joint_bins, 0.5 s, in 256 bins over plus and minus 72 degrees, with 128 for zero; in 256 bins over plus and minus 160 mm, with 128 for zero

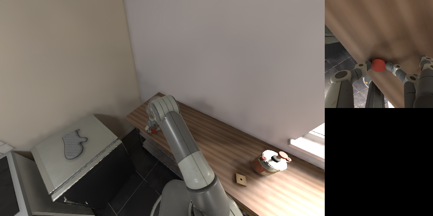R joints -40 57 -9 82 -2 48 76, 584 351 23, 0 0 -100, 47 -89 0, 38, tips 0 -33 175, 30 111 168, 0 28 177, -30 109 169. Torso joints 899. Base. Camera 21 171 882, 71 13 -69, 18 -98 0

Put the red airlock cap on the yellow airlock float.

129 112 126 139 125 134 124 39 128 128 128 128 119 133 128 128 128 128 123 131 128 128 128 128
